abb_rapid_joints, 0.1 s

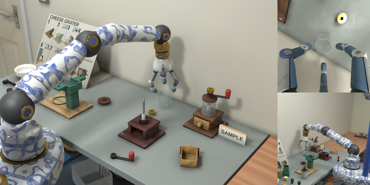R joints 17 63 -35 43 32 74 -118, 635 -322 951, 9 -5 -99, 23 97 -3, 74, tips 0 -45 146, 39 23 146, -39 22 146. Torso joints 539. Base. Camera -769 -728 1708, 82 31 -47, 35 -94 0
MoveAbsJ [17.3,63.0,-34.8,43.2,32.4,74.3,-117.8], vmax, fine, tool0;
g_MoveTo 74.3;
Set_thumb [0.0,-45.4,146.5];
Set_index [39.0,22.7,146.4];
Set_middle [-39.1,22.3,146.3];
Set_torso [538.8];
Set_base [0.0,0.0,0.0];

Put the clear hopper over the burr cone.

MoveAbsJ [17.2,62.8,-34.8,44.0,32.4,73.7,-118.2], vmax, fine, tool0;
g_MoveTo 74.9;
Set_thumb [0.0,-45.6,146.5];
Set_index [39.2,22.9,146.4];
Set_middle [-39.1,22.7,146.2];
